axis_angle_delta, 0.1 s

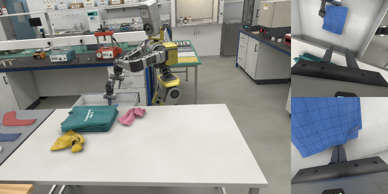R 514 -73 679, 16 -4 -99, 95 -27 16, 1. L 429 131 932, 24 -6 -97, -93 28 -25, 39. Base. Camera 445 1763 1571, -14 -90 -42, -98 19 -8

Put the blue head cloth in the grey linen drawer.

right position: 0.1 -0.1 -0.2; rotation: -0.74 0.65 -0.15 0.2; gripper: 0.1
left position: 0.0 0.0 0.0
base: 0.0 0.0 0.0
